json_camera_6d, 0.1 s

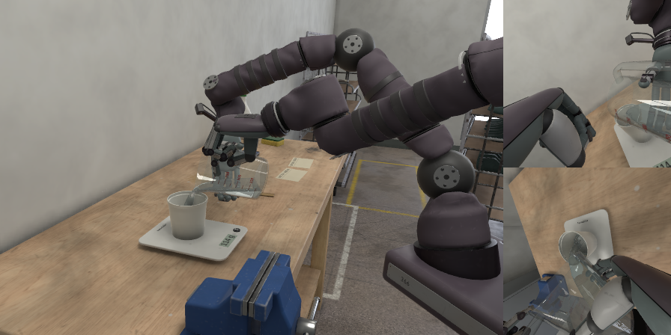R -48 9 919, 29 39 -87, -32 90 30, 114, tips 15 -24 138, 21 110 140, 4 108 141, -13 106 136, -28 104 121. L -66 6 784, -43 81 39, 85 51 -12, 0, tips 22 -47 90, 16 -42 141, 6 -35 80, -9 -32 70, -22 -31 63. Camera 466, 3 -95 -31
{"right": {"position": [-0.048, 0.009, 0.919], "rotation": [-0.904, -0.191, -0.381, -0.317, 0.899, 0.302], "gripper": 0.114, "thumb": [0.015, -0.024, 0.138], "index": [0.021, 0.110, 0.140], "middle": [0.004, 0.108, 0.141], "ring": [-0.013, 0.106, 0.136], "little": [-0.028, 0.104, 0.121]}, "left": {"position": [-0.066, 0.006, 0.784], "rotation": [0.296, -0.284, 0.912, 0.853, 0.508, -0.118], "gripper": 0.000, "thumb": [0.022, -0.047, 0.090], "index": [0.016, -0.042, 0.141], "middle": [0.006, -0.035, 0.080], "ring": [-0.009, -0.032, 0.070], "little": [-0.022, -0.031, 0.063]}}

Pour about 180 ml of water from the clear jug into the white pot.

{"right": {"position": [-0.048, 0.009, 0.918], "rotation": [-0.904, -0.190, -0.382, -0.317, 0.899, 0.302], "gripper": 0.104, "thumb": [0.015, 0.001, 0.145], "index": [0.021, 0.084, 0.143], "middle": [0.004, 0.093, 0.141], "ring": [-0.012, 0.101, 0.137], "little": [-0.028, 0.104, 0.121]}, "left": {"position": [-0.066, 0.005, 0.784], "rotation": [0.296, -0.284, 0.912, 0.853, 0.509, -0.118], "gripper": 0.000, "thumb": [0.022, -0.047, 0.090], "index": [0.015, -0.042, 0.141], "middle": [0.006, -0.035, 0.080], "ring": [-0.009, -0.032, 0.070], "little": [-0.022, -0.031, 0.063]}}
